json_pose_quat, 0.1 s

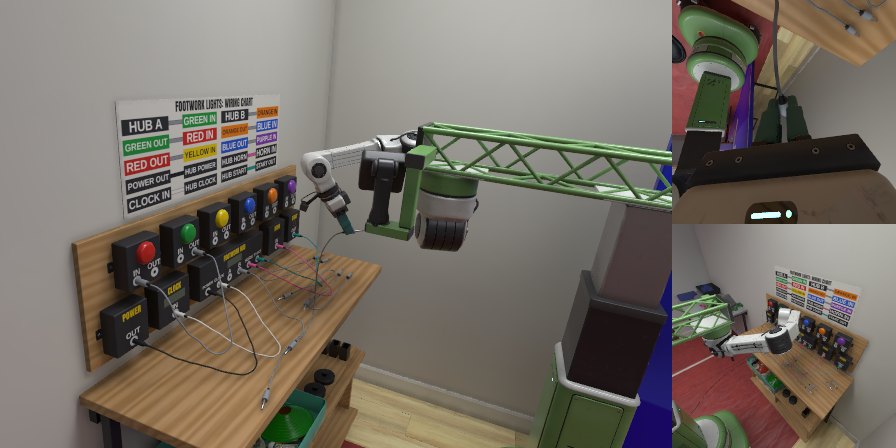R 628 -156 281, -42 -31 -86, 60 -80 0, 13. Base. Camera 210 1095 753, 32 -89 -33, -92 -37 9
{"arm": {"position": [0.628, -0.156, 0.281], "rotation": [0.084, 0.914, 0.304, -0.255], "gripper": 0.013}, "base": [0.000, 0.000, 0.000]}

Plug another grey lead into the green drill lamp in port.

{"arm": {"position": [0.634, -0.211, 0.323], "rotation": [0.145, 0.823, 0.492, -0.245], "gripper": 0.000}}
